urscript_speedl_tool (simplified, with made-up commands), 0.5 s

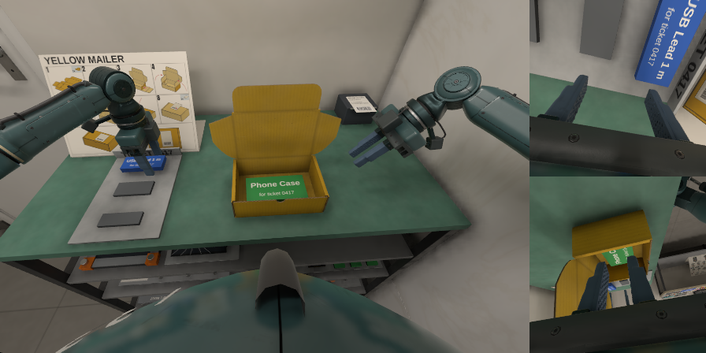R 220 339 374, -64 76 -4, 6 0 -100, 24. L -306 400 425, 1 100 -1, -8 1 100, 71. Base. Head 3 47. Camera 1260, 0 74 68, 100 0 0

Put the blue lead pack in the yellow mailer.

right: speedl(in_tool([0.000, 0.000, 0.000, 0.00, 0.00, 0.00]), a=5)
right: rq_move(198)
left: speedl(in_tool([0.106, 0.089, 0.024, 0.00, 0.00, -0.02]), a=5)
left: rq_move(97)
set_base([0.000, 0.000, 0.000])
set_head([0.00, 0.00])
